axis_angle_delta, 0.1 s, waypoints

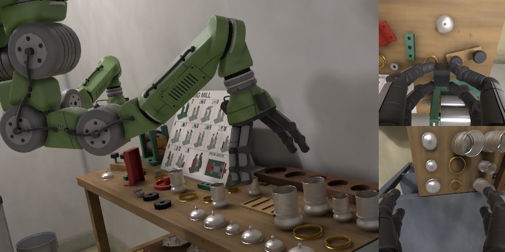R 381 -498 184, 14 -15 -98, 99 1 14, 126, tips 18 -74 147, 18 74 147, -18 74 147, -18 -74 147. L 471 472 144, -1 -1 -100, 0 100 -1, 18, tips 18 17 145, 18 -17 146, -18 -17 146, -18 17 146. Base. Camera -185 -1222 430, 48 86 -16, 85 -50 -17

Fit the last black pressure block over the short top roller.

right position: -0.1 0.0 0.0; rotation: -0.70 0.72 0.04 0.2; index: 0.0 0.0 0.0; middle: 0.0 0.0 0.0; ring: 0.0 0.0 0.0
left position: 1.8 2.2 4.1; rotation: 0.74 -0.24 -0.62 0.7; gripper: 0.4; thumb: 0.0 -3.3 -1.9; index: 0.0 4.6 -3.2; middle: 0.0 4.5 -3.1; ring: 0.0 -4.5 -3.1
base: 0.0 0.0 0.0
